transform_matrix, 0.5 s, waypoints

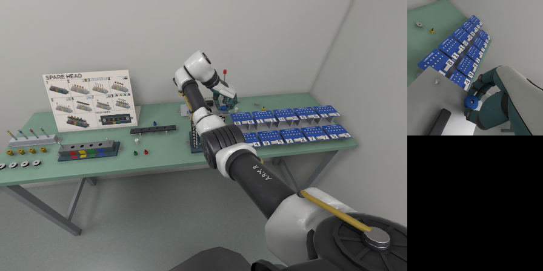R 584 -412 243, 0 0 -100, -33 -95 0, 20, tips 16 28 124, 24 64 125, 6 63 125, -10 43 56, -22 42 50. Base. Head -28 45. Camera 69 -43 713, 62 -33 -71, -47 -88 0
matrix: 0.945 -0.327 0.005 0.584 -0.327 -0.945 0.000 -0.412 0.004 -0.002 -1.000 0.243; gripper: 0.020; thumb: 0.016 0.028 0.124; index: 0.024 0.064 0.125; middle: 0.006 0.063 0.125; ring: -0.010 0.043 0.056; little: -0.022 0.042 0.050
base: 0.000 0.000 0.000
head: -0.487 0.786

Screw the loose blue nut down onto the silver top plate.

matrix: 0.993 0.117 0.001 0.584 0.117 -0.993 0.004 -0.412 0.002 -0.004 -1.000 0.243; gripper: 0.029; thumb: 0.016 0.023 0.124; index: 0.024 0.069 0.126; middle: 0.006 0.069 0.125; little: -0.021 0.041 0.051
